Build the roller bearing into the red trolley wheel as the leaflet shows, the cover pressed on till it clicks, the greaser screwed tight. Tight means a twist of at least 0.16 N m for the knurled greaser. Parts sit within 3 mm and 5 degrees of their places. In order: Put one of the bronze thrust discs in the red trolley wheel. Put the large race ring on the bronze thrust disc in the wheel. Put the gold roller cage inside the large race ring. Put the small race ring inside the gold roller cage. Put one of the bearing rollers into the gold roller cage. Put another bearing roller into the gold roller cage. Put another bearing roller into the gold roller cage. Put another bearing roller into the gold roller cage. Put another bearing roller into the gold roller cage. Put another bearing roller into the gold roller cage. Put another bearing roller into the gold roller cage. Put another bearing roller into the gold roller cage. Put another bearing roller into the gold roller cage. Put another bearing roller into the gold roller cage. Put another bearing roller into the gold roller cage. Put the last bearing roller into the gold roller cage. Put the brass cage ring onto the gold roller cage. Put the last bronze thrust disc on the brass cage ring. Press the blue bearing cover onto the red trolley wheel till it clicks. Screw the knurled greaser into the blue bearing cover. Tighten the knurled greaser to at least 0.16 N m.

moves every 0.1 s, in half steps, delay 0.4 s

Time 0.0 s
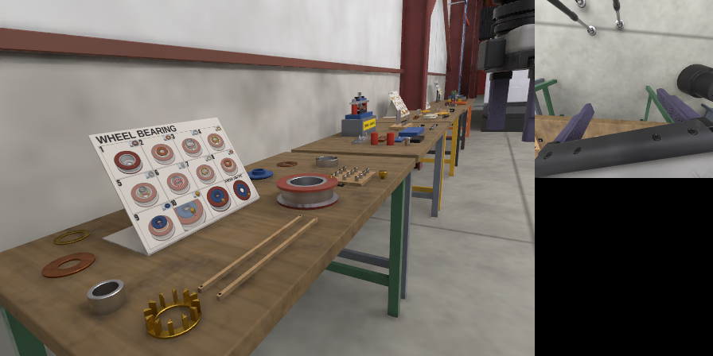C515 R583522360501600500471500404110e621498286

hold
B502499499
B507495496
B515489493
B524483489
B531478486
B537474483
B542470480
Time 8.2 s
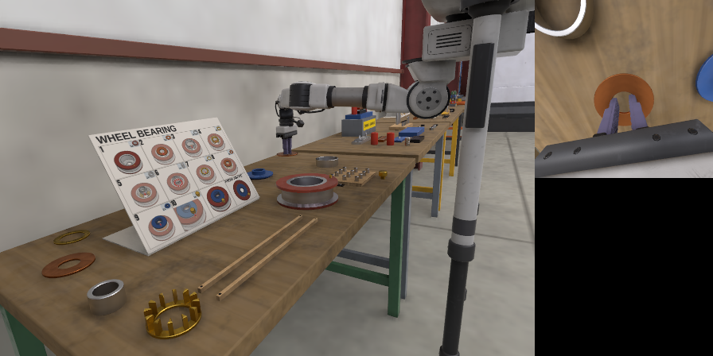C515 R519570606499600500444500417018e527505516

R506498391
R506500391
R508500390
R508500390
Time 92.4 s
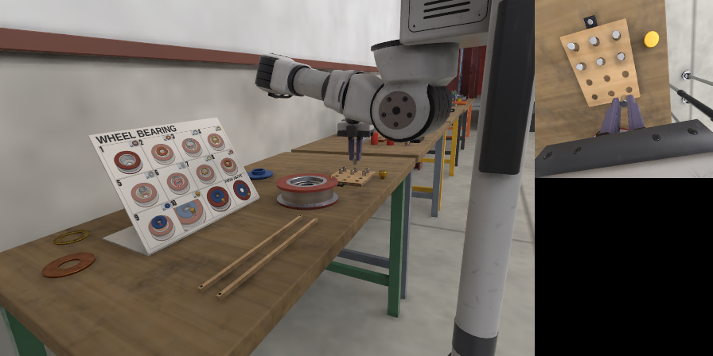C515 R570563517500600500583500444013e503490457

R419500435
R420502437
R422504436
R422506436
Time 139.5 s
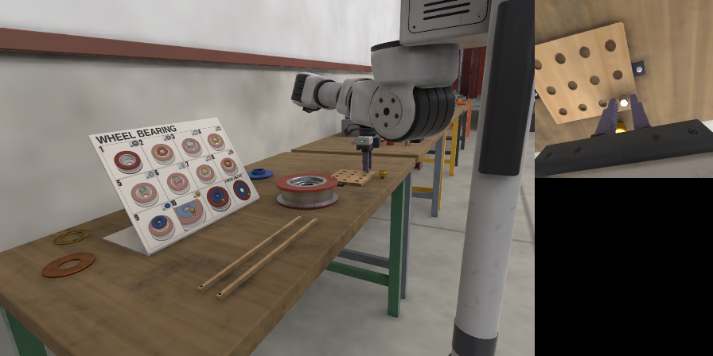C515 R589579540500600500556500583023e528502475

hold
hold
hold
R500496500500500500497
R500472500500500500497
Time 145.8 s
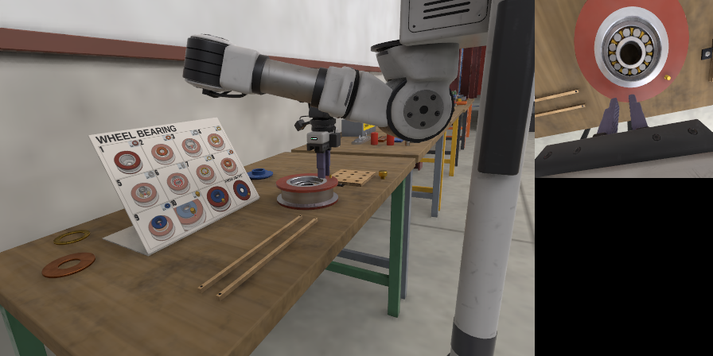C515 R536562468500600501556500583019e475487403

B510508500
B520517500
B531525500
B539532500
B544536500
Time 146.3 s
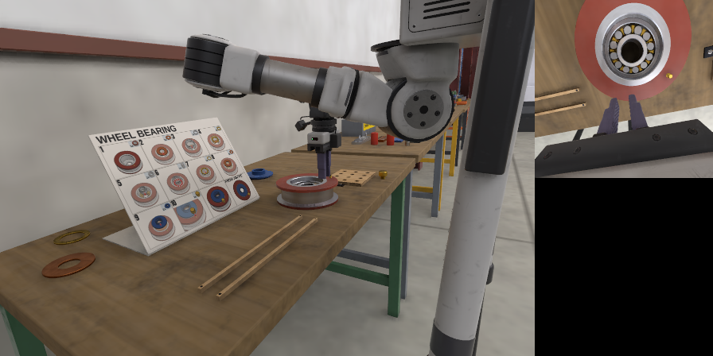C515 R536562467500600500556500583019e474487403

B546538500
B545536501
B541533501
B534528500
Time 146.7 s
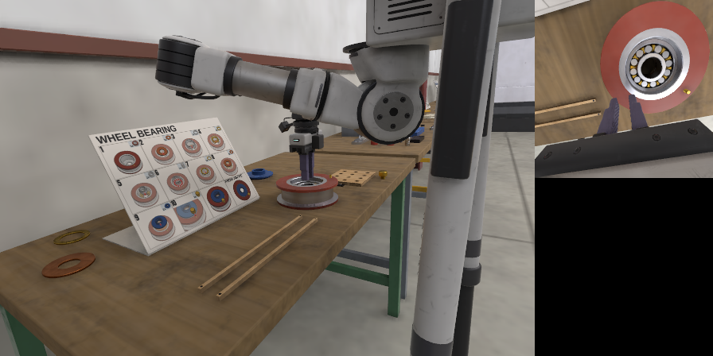C515 R521562466500600500556500583019e459487402

B525521500
B515512500
hold
hold
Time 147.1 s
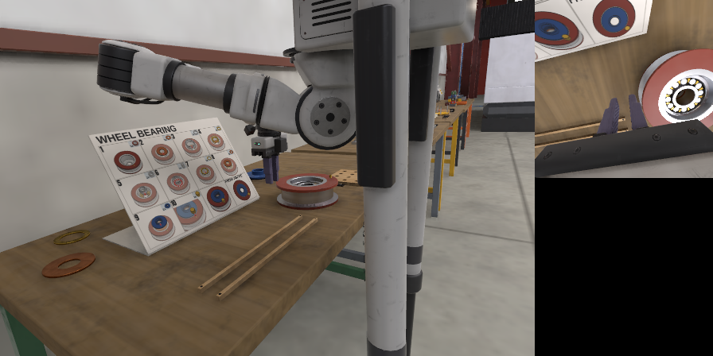C515 R496562464500600500556500583019e435487400

hold
hold
hold
hold
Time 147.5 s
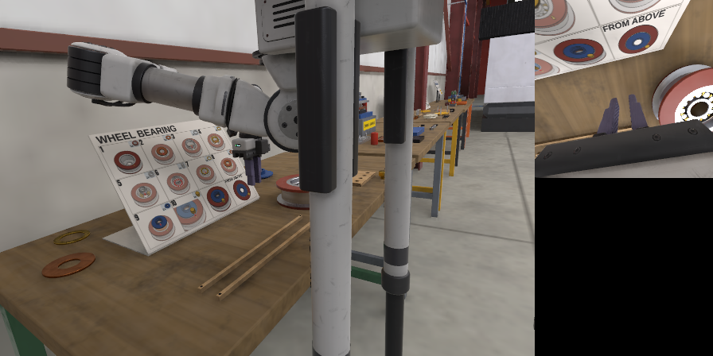C515 R487562463500600500556500583019e425487399

hold
R483500487500496500500
R462500473500492500500
R436500454500488500500
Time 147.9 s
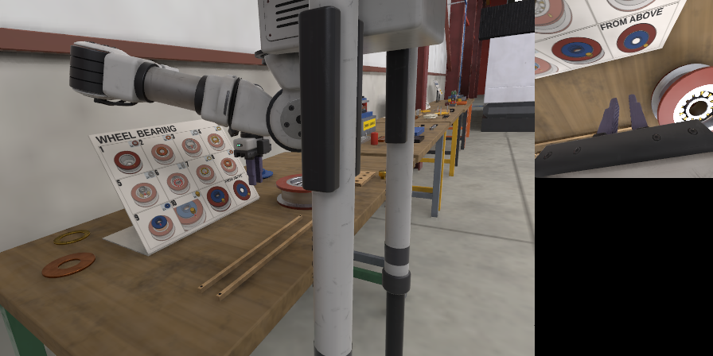C515 R487562463500600500556500583019e426487399

R417500441500486500500
R407500433500484500500
R406500429500482500500
R413500422498482500500
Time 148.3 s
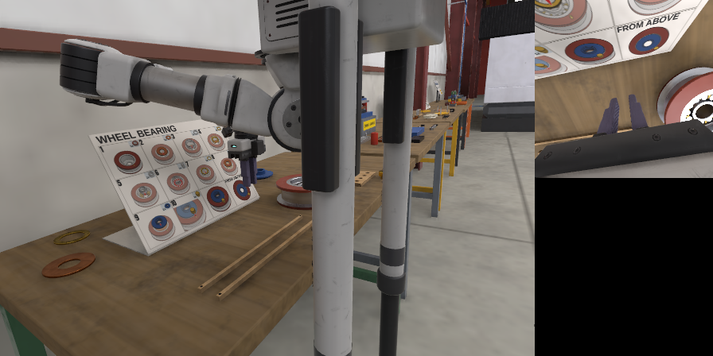C515 R482562460500600500553500585019e425487394

R418500417498482500500e540512374
R425500411498482502500e548514376
R430500406500482502500
R437500401498482500500
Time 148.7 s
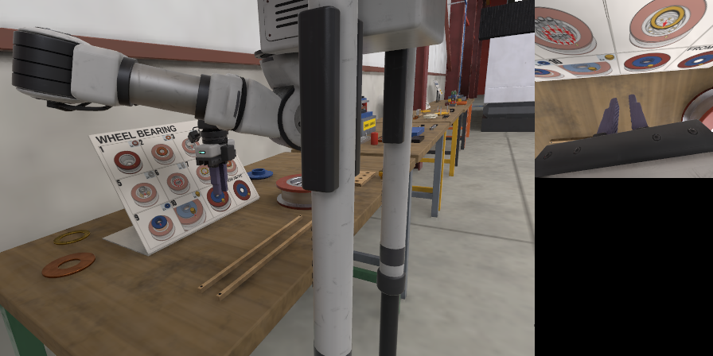C515 R463562445500600500542499591019e427488366

R442500397498482500500
R446500397498482500500
R448500396500482500500
R447500399500482500500
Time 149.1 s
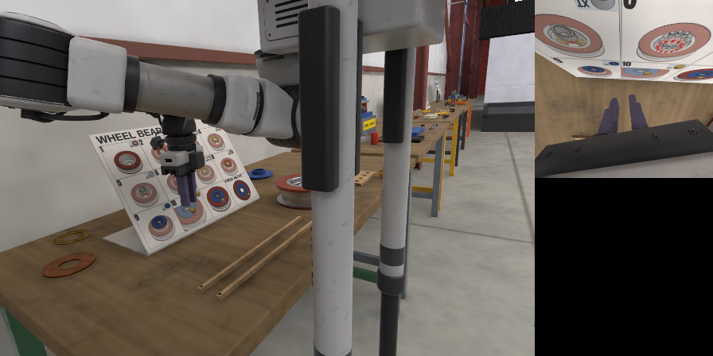C515 R447562426500600501530499595019e437491340

R442500404498482500500
R433500420498484500500
R424502438498484500500e521512483
R413502463498484502500
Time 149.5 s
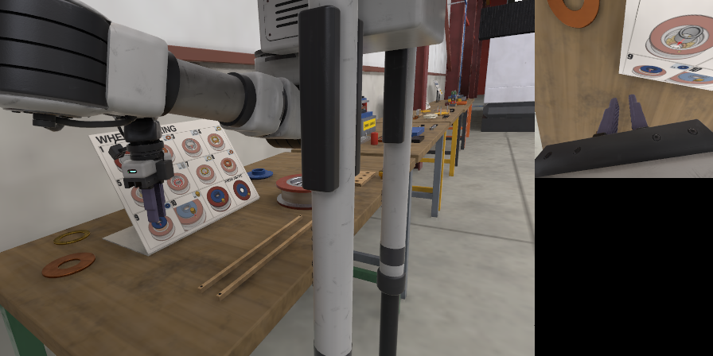C515 R436562405500600501517499599019e455492319

R403504487500484502500
R399504516500484502500
R400504539500484502500
R401504557498484502500
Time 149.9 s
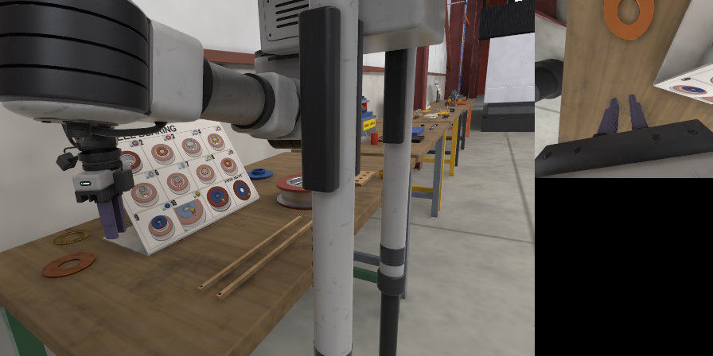C515 R422563389500600500505500600019e466494311

R404504569500482502500
R407506574500482502500
R409508576500482502500
R410508580500482502500
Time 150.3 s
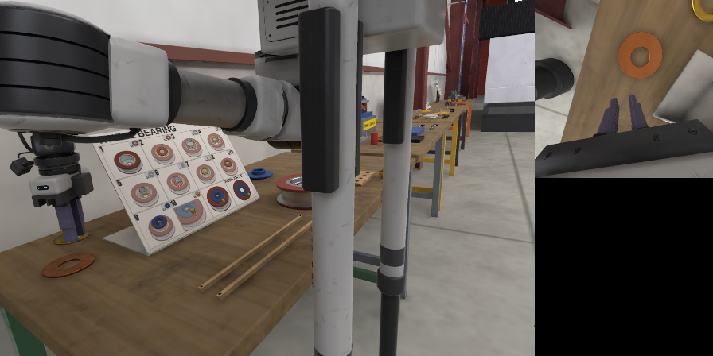C515 R401564393500600500493500600019e456496318

R417512582500482502500
R438518586500484502500
R459524588500486502500
R477530597500484502500
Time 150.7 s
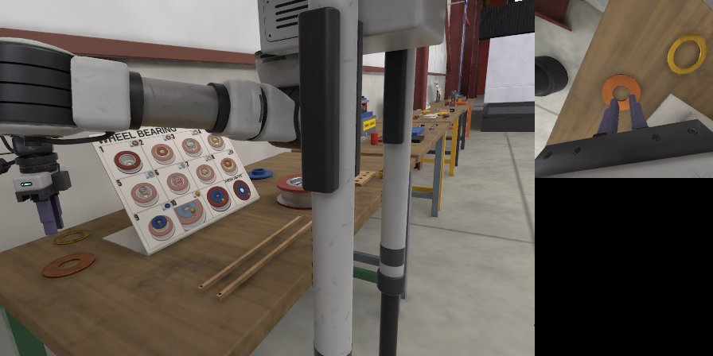C515 R381565407500600500480500598019e439498335

R486536601500484502500
R493544577500486502500
R497544544502490502500
R499528516502494502500
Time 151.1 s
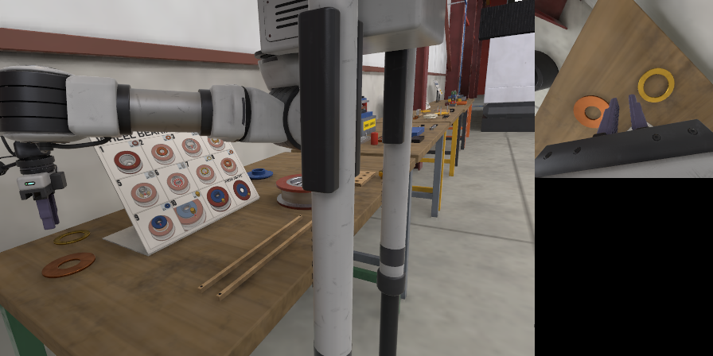C515 R369570424501600500469501595019e428501354

hold
R500500502
hold
R498502502
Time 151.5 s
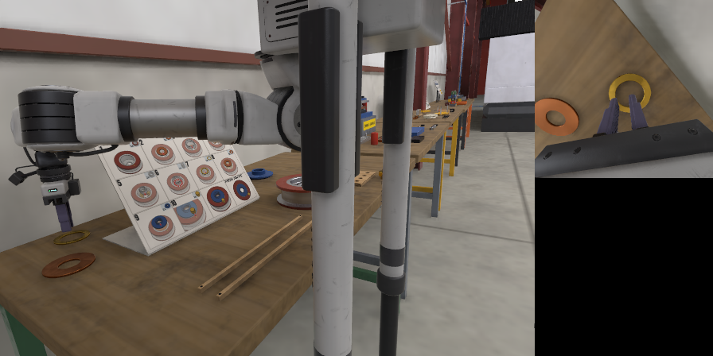C515 R368578438500600500460500592019e424506367

R498512509
R495522513
R496526511
R499524504500500500519
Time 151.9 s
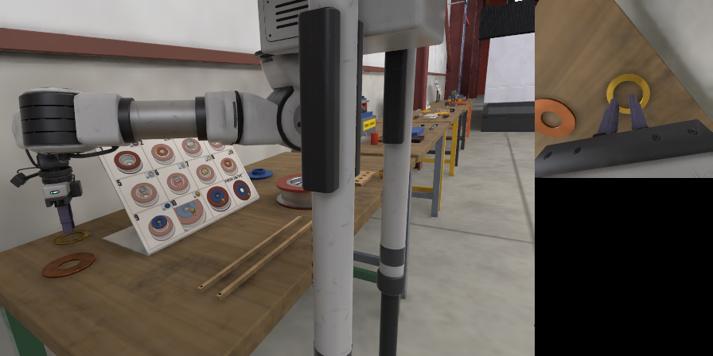C515 R368579438500600500460500592019e423507368

R500514500
hold
hold
hold
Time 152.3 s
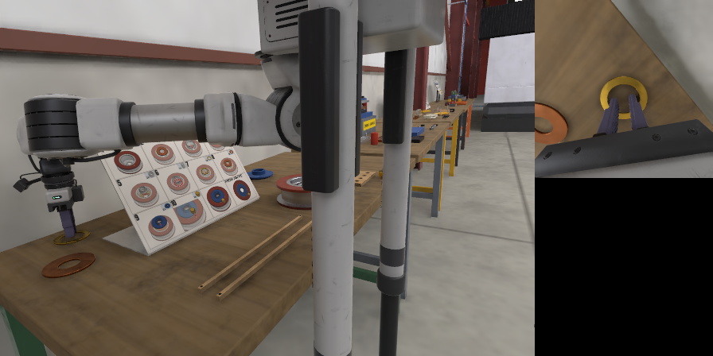C515 R367583440500600500460500592019e423509370

hold
R500498500
R500490500
R500478498
R497456486500504500500
R494440471500510500500
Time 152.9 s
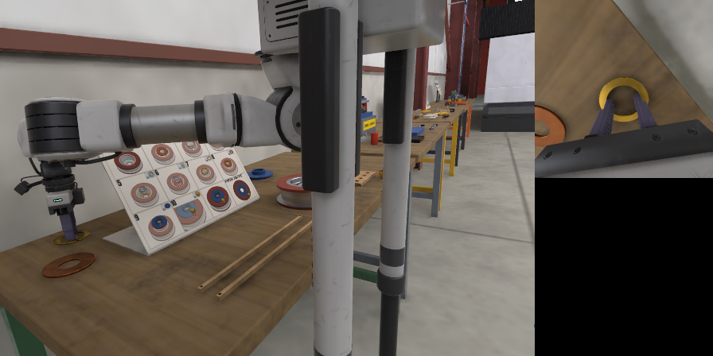C515 R367584440500600500460500592035e423510370

R494440440500512500500
R497454413498514500500e521482431
R512466398498514500500e528488415
R533476399500514498500e538482407
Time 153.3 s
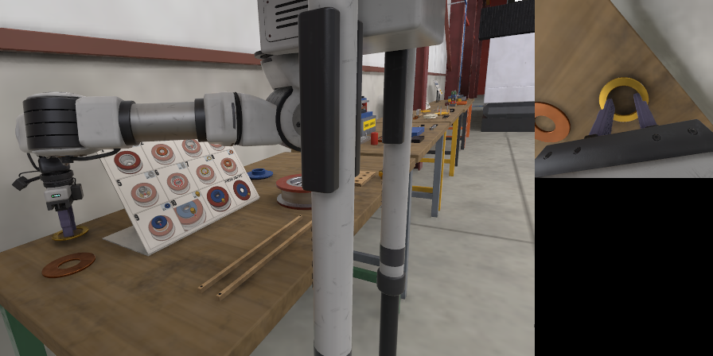C515 R367580439500600500461500592035e423508369

R552480404500514498500e548478403
R564482412500516498500e554478405
R573484420500516500500e559484408
R583486426500514498500
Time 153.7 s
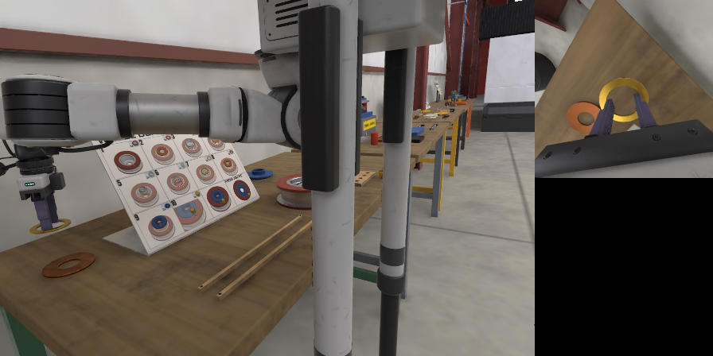C515 R367570423499600500470500595035e427503356

R591488435500514498500
R597492444498516498500
R602492459500516498500
R607494472500514498500
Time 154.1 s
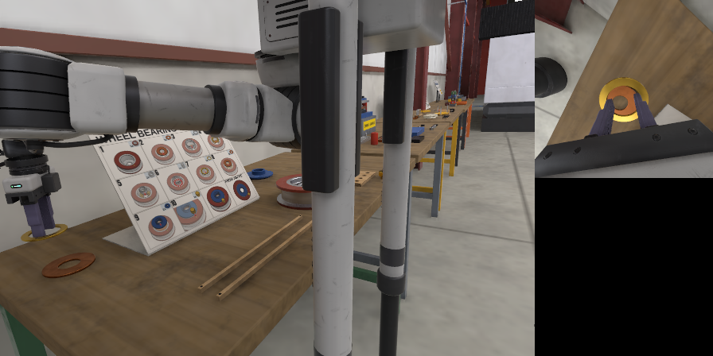C515 R379565404499600500481500598035e439499335

R611496486500514498500
R610498498500514498500
R593500506500512498500
R569500508500510498500
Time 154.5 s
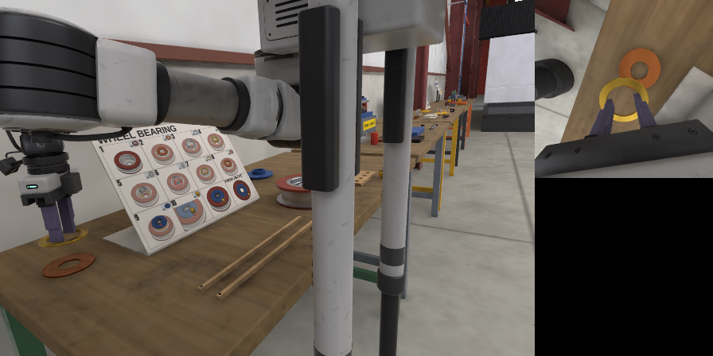C515 R399563392499600500492500600035e453495320

R538500507
hold
hold
hold
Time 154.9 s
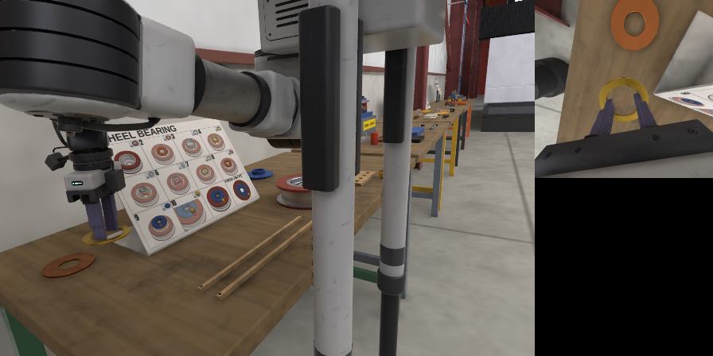C515 R421562391499600500501500600035e465493312

hold
B499498500
B497492500
B493484500
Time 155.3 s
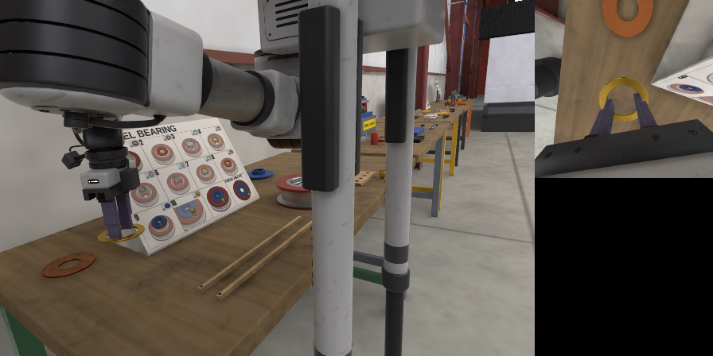C515 R426562391499600500504500600035e466492311

B490476500
R502498502 B487470500
B486465499
B484462499
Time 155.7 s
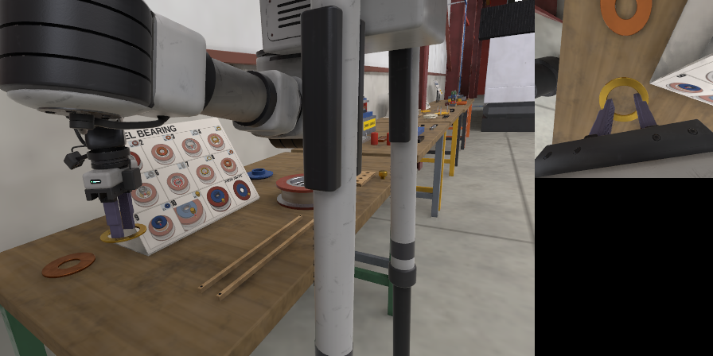C515 R426562392500600500504500600035e467493312

B484461499
B484462500
B485464500
B487468500
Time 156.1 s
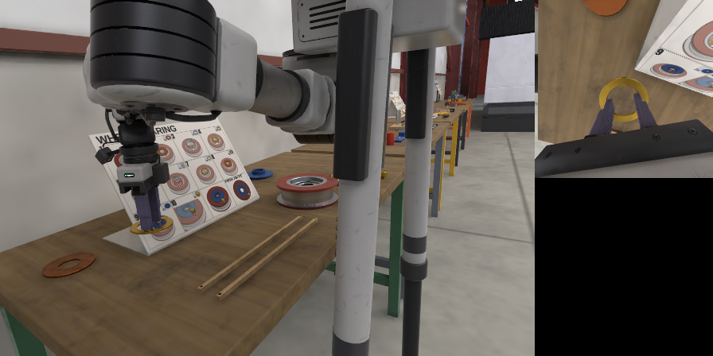C515 R439562401500600500504500600035e478493319

B490474500
B493482500
B496490500
hold
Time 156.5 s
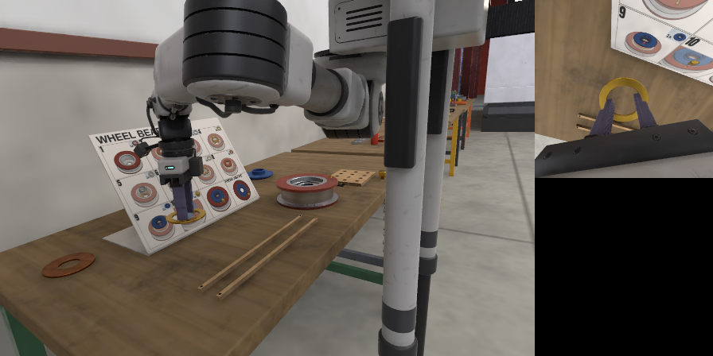C515 R454562410500600500504500600035e493493329

hold
hold
hold
hold
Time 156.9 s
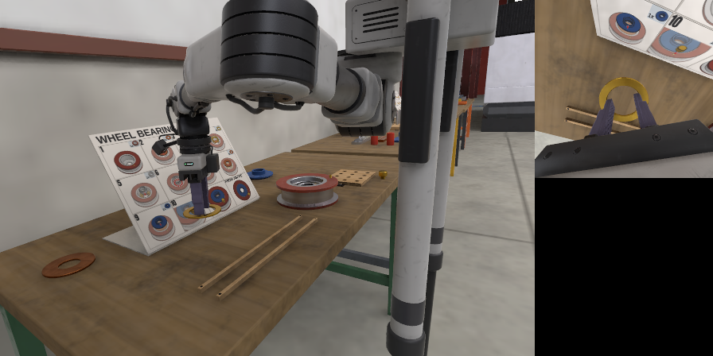C515 R460562414500600500504500600035e500493334

R508500517
R516500538
R527502564
R538502584
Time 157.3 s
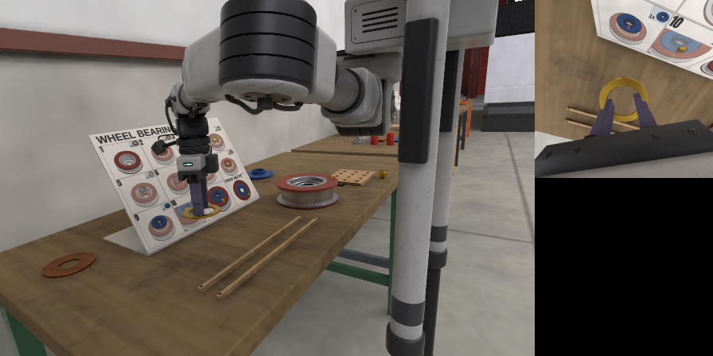C515 R460562414500600500504500600035e500493334

R542502596
R543500599
R548502596502500500500
R554502593
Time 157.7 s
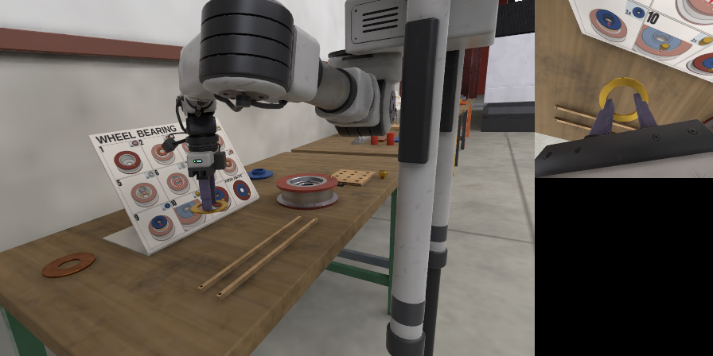C515 R464563424500600499504501600035e495492338

R561500590
R566500585
R573502579e450496594
R578502572e457498599
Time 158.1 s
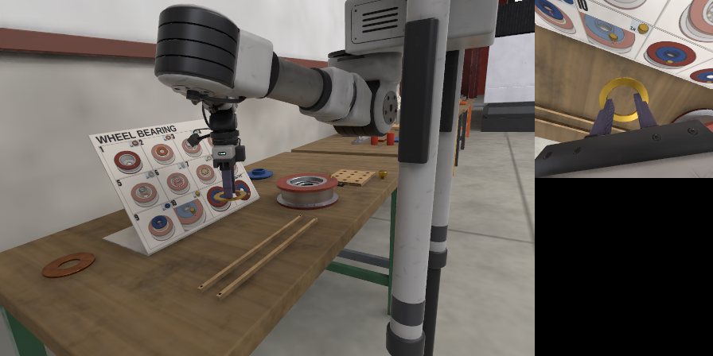C515 R474563444500600499504501600035e479489353

R583500567e463496601
R588500562
R591502557
R593502555502500498500
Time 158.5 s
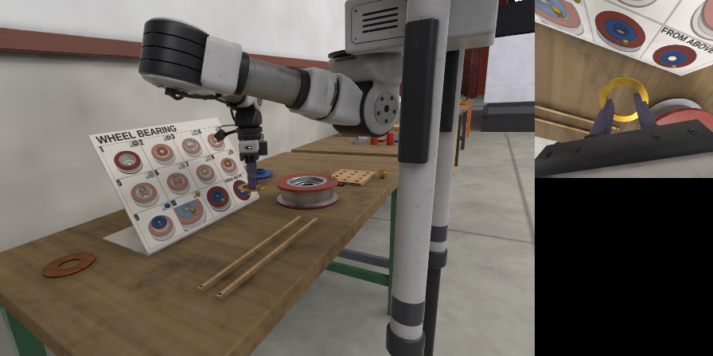C515 R488563461499600499504501600035e467487373

R594504552
R590506549
R573510540
R553512530
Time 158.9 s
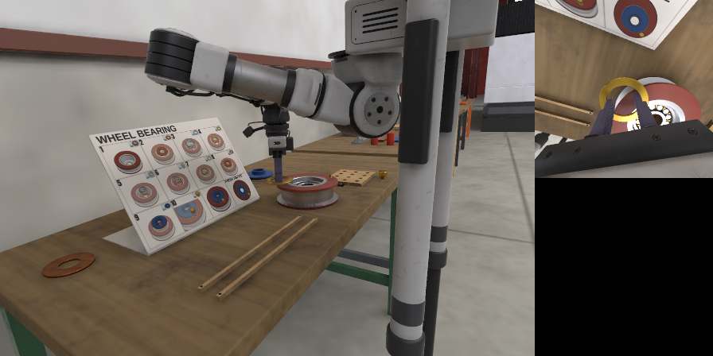C515 R506564474499600499504501600035e460485396

R528512515
R509510504
hold
R500502500
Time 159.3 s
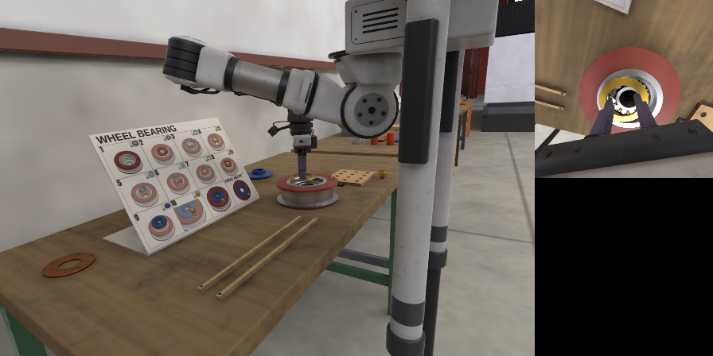C515 R523566483500600499504501600035e461484420

hold
hold
hold
R500502500
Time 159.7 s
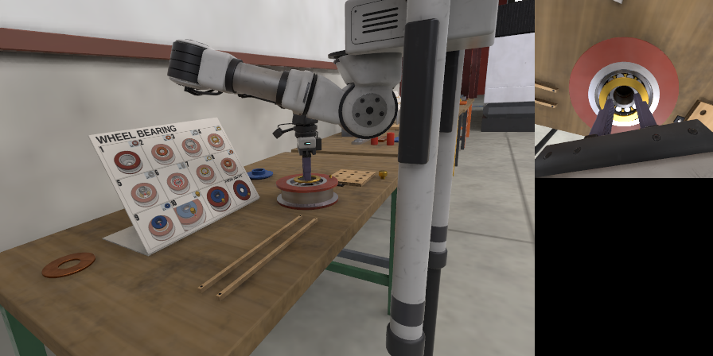C515 R526567484500600499504501600035e461485426

R498506500
R498510500
R500510500
R500508500
R500508500500500502500
R500508500
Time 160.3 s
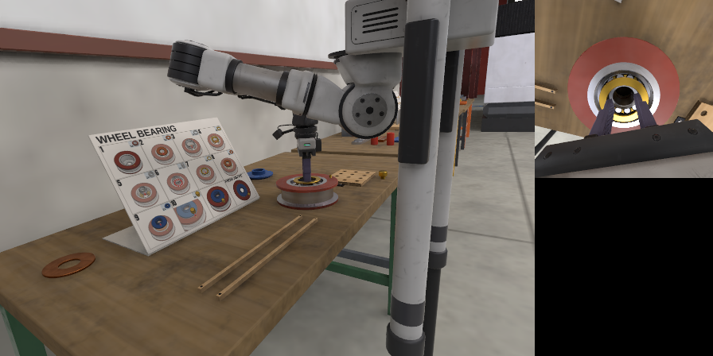C515 R525568485500600500504500600035e461485426

R500508500
R500508500
R500508500
hold
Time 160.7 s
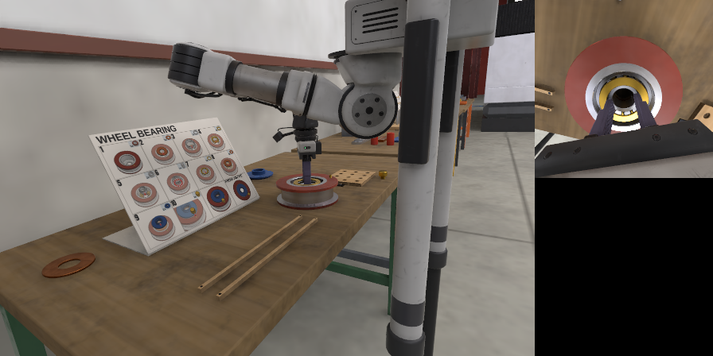C515 R525571485499600500504500600035e461486427

hold
R500500500500500500490
hold
hold
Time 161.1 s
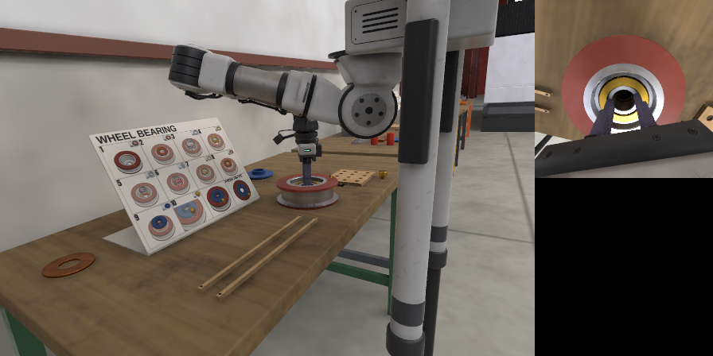C515 R525572485499600500504501600035e461487428

hold
R500498500
R500484500
R496468499500500500484
R469464490
R437470482
